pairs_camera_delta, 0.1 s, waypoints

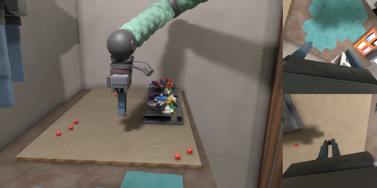R -60 52 789, -1 97 26, -8 26 -96, 13. L -149 -14 281, 0 97 26, 34 24 -91, 110. Base. Camera 1153, 0 -97 -26

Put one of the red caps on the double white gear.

R: position x=+27 y=-7 z=+20 rotation rx=+0.1 ry=+0.2 rz=+0.0 grip=-13 | L: position x=+0 y=+0 z=+0 rotation rx=+0.0 ry=+0.0 rz=+0.1 | base forward=+0 left=+0 turn_left=+0.0
